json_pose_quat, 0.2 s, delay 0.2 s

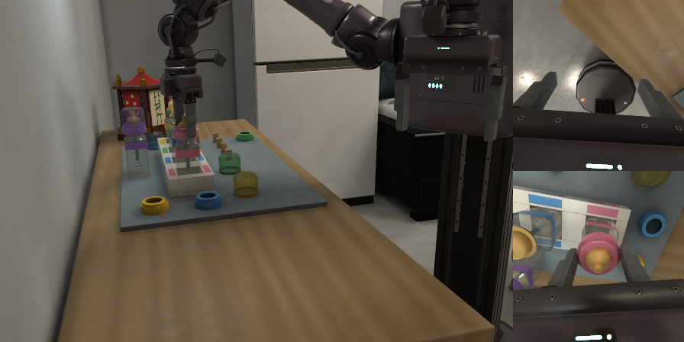R 462 -467 152, 0 0 -100, 37 93 0, 55. L 501 104 230, 0 0 -100, 0 -100 0, 110. Base. Camera 1180 332 384, -73 -61 -30, -63 77 -3
{"right": {"position": [0.462, -0.467, 0.152], "rotation": [0.002, 0.189, 0.982, -0.002], "gripper": 0.055}, "left": {"position": [0.501, 0.104, 0.230], "rotation": [0.001, -1.000, 0.000, 0.001], "gripper": 0.110}, "base": [0.000, 0.000, 0.000]}

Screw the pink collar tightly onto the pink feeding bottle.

{"right": {"position": [0.463, -0.468, 0.149], "rotation": [0.001, 0.583, 0.812, 0.003], "gripper": 0.050}}
